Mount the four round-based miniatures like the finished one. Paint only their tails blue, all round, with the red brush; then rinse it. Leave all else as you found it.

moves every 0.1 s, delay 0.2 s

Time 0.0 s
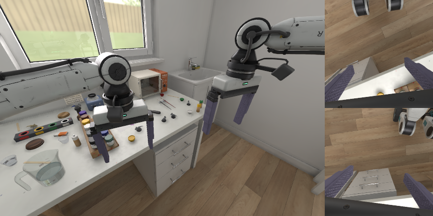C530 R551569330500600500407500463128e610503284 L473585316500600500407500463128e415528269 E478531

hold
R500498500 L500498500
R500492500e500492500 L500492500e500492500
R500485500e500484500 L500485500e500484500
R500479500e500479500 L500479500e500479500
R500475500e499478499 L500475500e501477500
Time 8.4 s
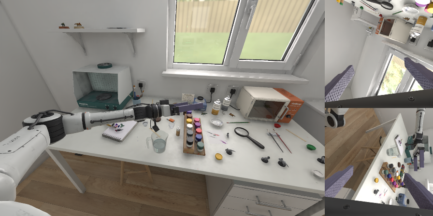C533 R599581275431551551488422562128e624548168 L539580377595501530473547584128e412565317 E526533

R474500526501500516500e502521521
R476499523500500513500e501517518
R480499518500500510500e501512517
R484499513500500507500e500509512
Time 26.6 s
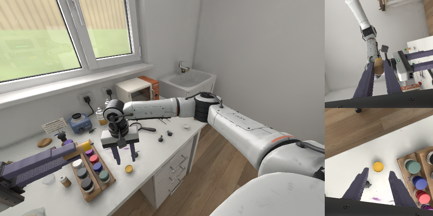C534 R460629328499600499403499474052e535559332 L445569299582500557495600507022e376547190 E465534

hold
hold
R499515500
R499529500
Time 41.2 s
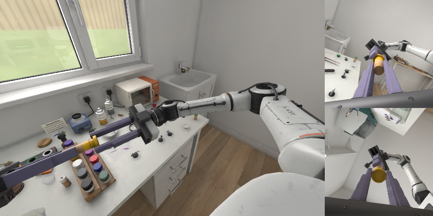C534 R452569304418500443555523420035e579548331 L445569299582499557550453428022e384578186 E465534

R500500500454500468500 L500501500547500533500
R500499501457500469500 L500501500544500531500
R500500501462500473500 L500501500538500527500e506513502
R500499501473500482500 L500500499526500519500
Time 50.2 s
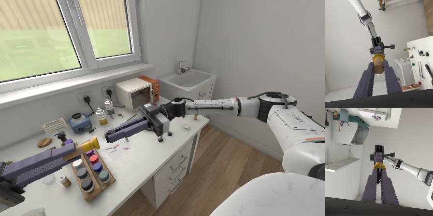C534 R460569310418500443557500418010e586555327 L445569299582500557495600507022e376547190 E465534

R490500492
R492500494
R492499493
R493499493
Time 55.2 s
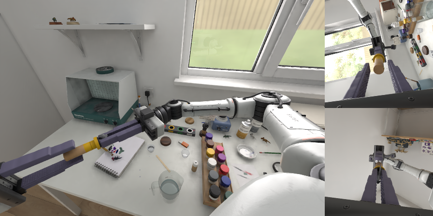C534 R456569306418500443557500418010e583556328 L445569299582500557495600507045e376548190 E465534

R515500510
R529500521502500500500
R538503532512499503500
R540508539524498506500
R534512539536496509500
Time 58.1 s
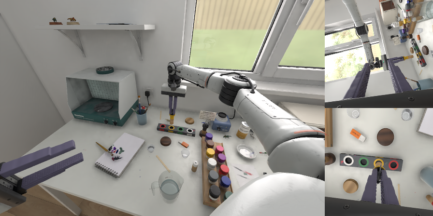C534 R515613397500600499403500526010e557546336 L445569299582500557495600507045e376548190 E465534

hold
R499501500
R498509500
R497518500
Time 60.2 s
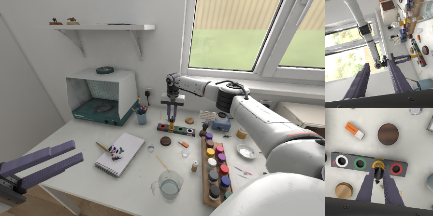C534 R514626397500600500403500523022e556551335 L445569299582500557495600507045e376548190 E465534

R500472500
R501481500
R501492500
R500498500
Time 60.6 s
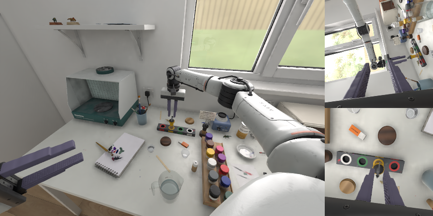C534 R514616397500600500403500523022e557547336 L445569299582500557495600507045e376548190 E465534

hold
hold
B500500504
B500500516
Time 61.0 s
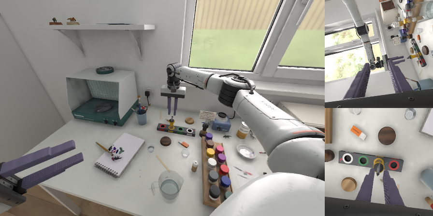C534 R514613397500600500403500523022e557546336 L445569299582500557495600507045e376548190 E465534

B500500532
R498500500 B500500547
L498500499 B500500558
R498500500 B500500565
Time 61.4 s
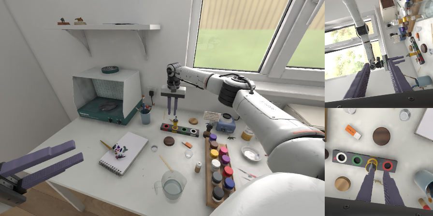C534 R514614397500600500403500524022e557546336 L445569299582500557495600507045e375548190 E465534

B500500566
B500500562
B500500553
R501500500 L501500500 B500500541
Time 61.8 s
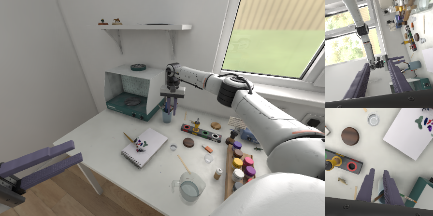C534 R514614397500600500403500523022e556546336 L445569299582500558495600507045e376548190 E465534

B500500526
R502500500 L501500501 B501500511
R503500500 L502500501 B510500505
B525500509
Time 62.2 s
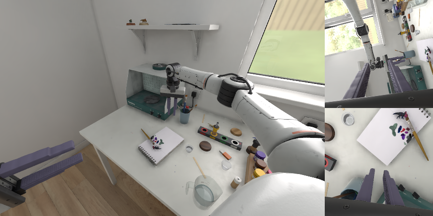C534 R514613397501600500403501523022e556546336 L445569299582500558495600507045e376548190 E465534

B540501516
B549501520
B551501521
R499500500 L500500500 B545501519
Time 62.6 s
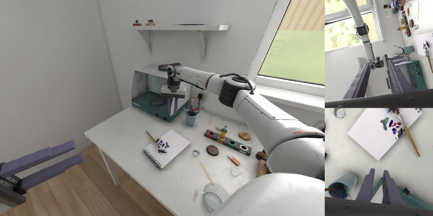C534 R514613397500600500403500524022e557546336 L445569299582500558495600507045e375548190 E465534

R500500500 B533500514
B517500507
hold
R502498499
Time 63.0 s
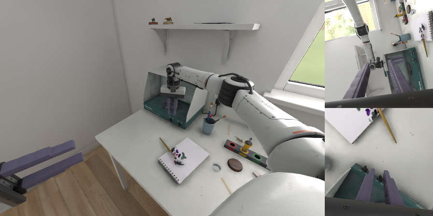C534 R514614397501600500403501523022e557546335 L445570299582500557496600507045e376548189 E465534

hold
hold
hold
hold
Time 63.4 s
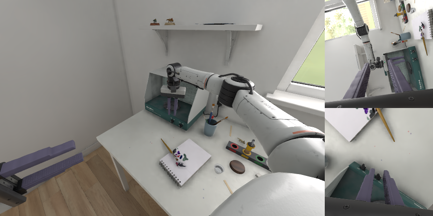C534 R514613397500600500403500523022e557546336 L445569299582500557495600507045e376548190 E465534

R507488493502511502524
R516475486504523505500
R524464481505531508500
R528459479504537511500
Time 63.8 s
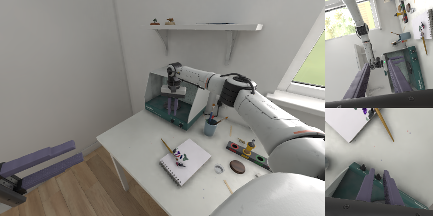C534 R515612396499600501405499530022e561545335 L445570299582500557496600507045e376548190 E465534

R533458481503541513500
R538460485502543515500
R544465492501544516500
R549471501500543517500
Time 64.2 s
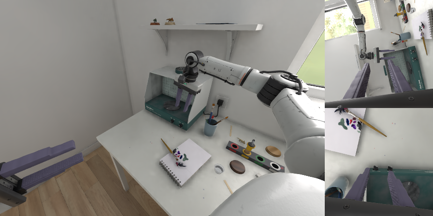C534 R528595388488598512435483574046e588541327 L445569299582500557495600507045e376548190 E465534

R551479510499540517500
R552486517498536517500
R552494524498532516500
R551500529498528514500
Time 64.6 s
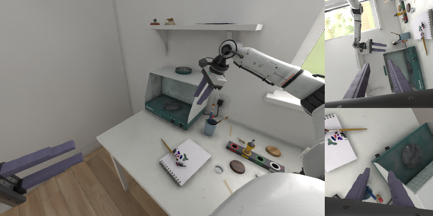C534 R548582388475593526498473596046e607542313 L445569299582500557495600507045e376548190 E465534

R550502531497526514500
R549504532497525515500
R547508530497523515500
R543514527497520513500
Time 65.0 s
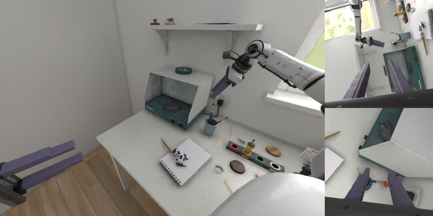C534 R571581400467588535546482587046e612542307 L445569299582500557495600507045e376548190 E465534

R531526520498514509500
R517537512499508505500
R507541506500504502500
R502542501
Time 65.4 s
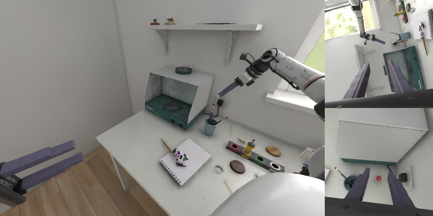C534 R589587411461582541572499570046e610543309 L445569299582500557495600507045e376548190 E465534

R500542499
R500542500
R500542500
R500541500
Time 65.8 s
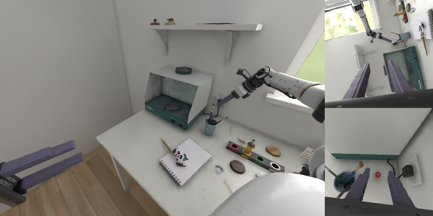C534 R591606413461582543574500567046e610545309 L445569299582500557495600507045e376548190 E465534

R500536500
R500528500
R500515500e496501505
hold
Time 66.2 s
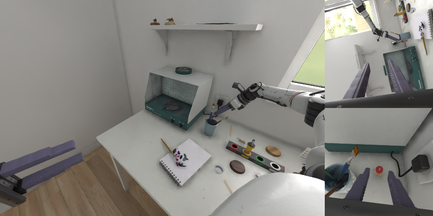C534 R591623413461582543574500567046e608549312 L445569299582500557495600507045e376548190 E465534

hold
hold
hold
hold
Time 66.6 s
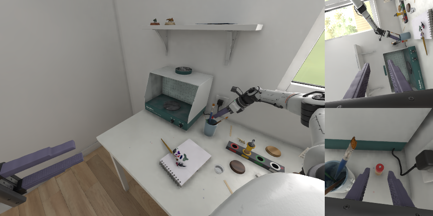C534 R591627413461582543574500567046e606549313 L445570299582500557495600507045e376548190 E465534

R499500499
hold
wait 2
R497509506
R494517511
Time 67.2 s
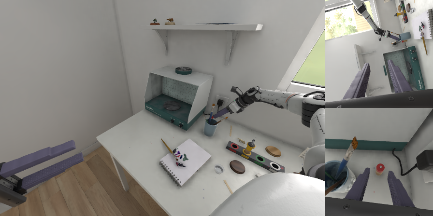C534 R591627412461582543574500567046e607549313 L445570299582500557495600507045e376548190 E465534

R492519512
R493517510
R494515508
R494513507
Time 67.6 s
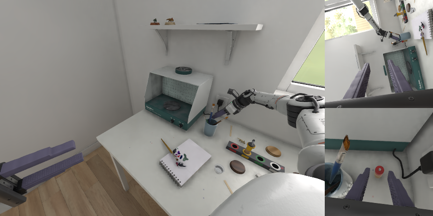C534 R589633416461582542574500567046e601553318 L445570299582500557495600507045e376548190 E465534

R496508504
hold
hold
hold
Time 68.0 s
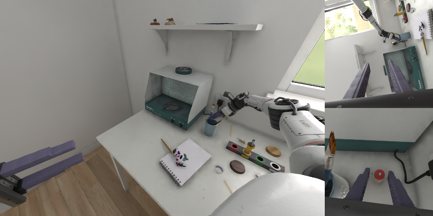C534 R586639419461582542574500567046e594558322 L445570299582500557495600507045e376548190 E465534

R500500500500500500460
R500500500500500500460
R500500500500500500460
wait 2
R500500500500500500475
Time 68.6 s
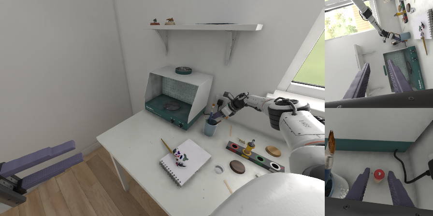C534 R586638419461582543574500567036e594558322 L445569299582500557495600507045e376548190 E465534

hold
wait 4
R500482500
R500462500
R501447500
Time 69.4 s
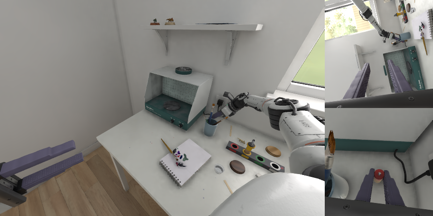C534 R586638419461582542574500567023e594558322 L445570299582500557495600507045e376548190 E465534

R500441500
R500438500
R500438499
R499438497
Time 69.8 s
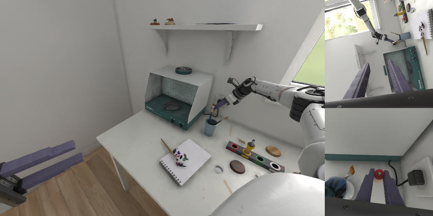C534 R586614419462582543574500567023e602548317 L445570299582500557495600507045e376548190 E465534

R498442492
R498458477
R496476463
R494488452
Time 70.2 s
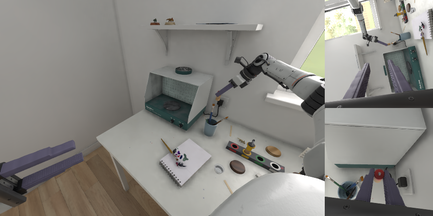C534 R586588416462582543574500567023e606542314 L445570299582500557495600507045e376548190 E465534

R493495443e530513452
R492500438e527515449
R491502437e521516450
R491502436
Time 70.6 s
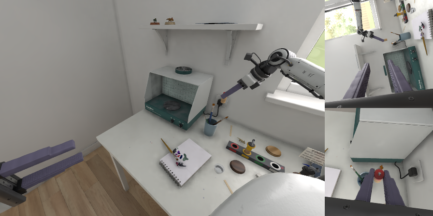C534 R584582394462582544575499567023e620545296 L445569299582500557495600507045e376548190 E465534

R491502436
R492507440
R492517447e503513454
R494529461
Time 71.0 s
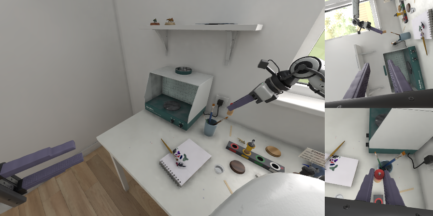C534 R581583367462581544575498566023e628552272 L445570299582500557495600507045e376548190 E465534

R496539479
R498545492e498506486
R499546498e498507493
R500545500e498508496
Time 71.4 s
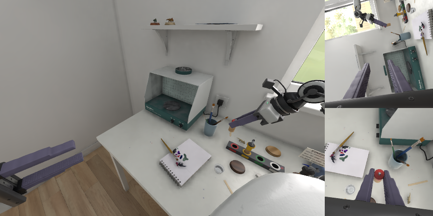C534 R579597353462582543574500567023e628556255 L445569299582500557495600507045e376548190 E465534

R501544500e498508498
R501544499e498507499
R500544499e499505501
R500541500e499506503
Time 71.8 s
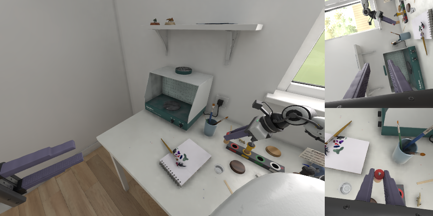C534 R579617353461582542574500567023e628560253 L445569299582500557495600507045e376548190 E465534

R500534500e498508504
R500525499e499505502
R500516499e499504503
R501510500
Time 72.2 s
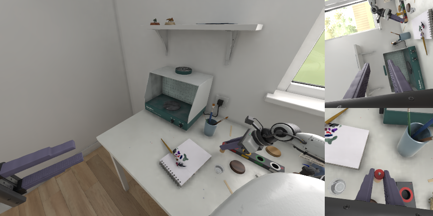C534 R579634353461582543574500567023e627563253 L445570299582500557495600507045e376548190 E465534

R500507500
R500504500
R500502500
hold
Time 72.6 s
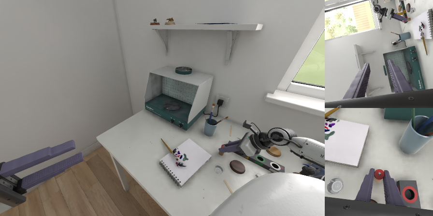C534 R579638352461582543574500567023e627564254 L445569299582500557495600507045e376548190 E465534

hold
R500500500500500500523
hold
hold
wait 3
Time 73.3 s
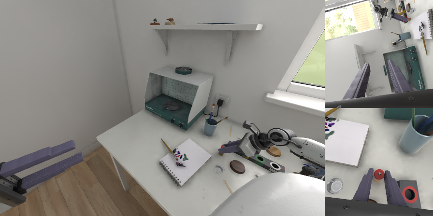C534 R579638353461582543574500567039e627564254 L445569299582500557495600507045e376548190 E465534

R500497500499500499500
R500483500497499497500
R501469499493498492500e504483516
R502465498482495481500e504469548
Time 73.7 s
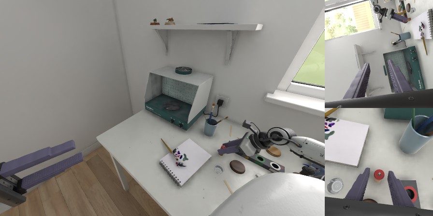C534 R579637352462583542574500567046e627564255 L445569299582500557495600507045e376548190 E465534

R503470497473492472500e495464582
R501487498474493474500e486474580
R501502498481495481500
R502506498490497490500
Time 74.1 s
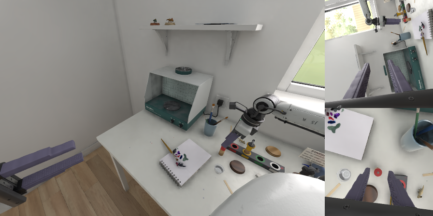C534 R580624352487598513567499574046e628552274 L445570299582500557495600507045e376548190 E465534

hold
hold
R500500500500500500500
R499502500
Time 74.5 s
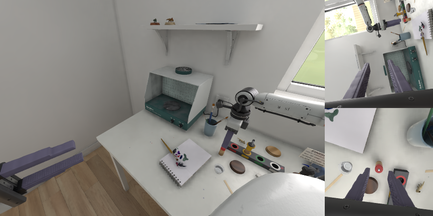C534 R580625351500600500565500576046e623548290 L445570299582500557495600507045e376548190 E465534

R499511501
R499520501
R500522501
R500521500500499500500
